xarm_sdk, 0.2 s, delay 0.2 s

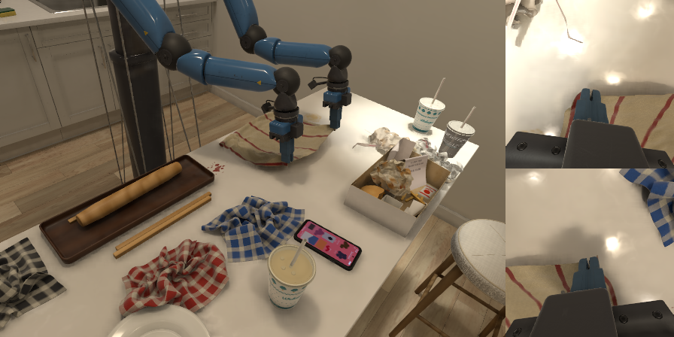R 636 19 994, 21 1 -98, -1 -100 -1, 3. L 629 299 995, 22 0 -98, -1 -100 0, 2. Base. Camera 1043 -650 1560, -48 61 -63, 73 67 9
right.set_servo_cartesian([635.7, 18.8, 993.8, -179.6, -12.4, -0.6])
right.set_gripper_position(26)
left.set_servo_cartesian([628.8, 299.3, 994.9, 179.8, -12.5, -0.3])
left.set_gripper_position(20)
base.move(0.0, 0.0, 0.0)

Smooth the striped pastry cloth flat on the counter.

right.set_servo_cartesian([649.6, 6.8, 1070.8, -179.8, -20.9, -0.4])
right.set_gripper_position(39)
left.set_servo_cartesian([650.3, 294.6, 1072.0, 179.7, -21.2, -0.2])
left.set_gripper_position(36)
base.move(0.0, 0.1, 0.0)
